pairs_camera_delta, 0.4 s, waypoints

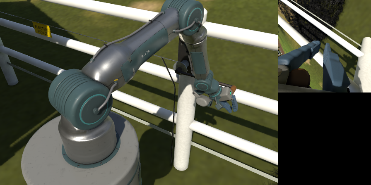R 441 80 1211, 66 55 52, -69 16 71, 14. Camera 1736, -4 -79 -61

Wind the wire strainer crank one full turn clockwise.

position x=-6 y=-18 z=-10 rotation rx=-0.4 ry=+0.6 rz=-0.5 grip=+76
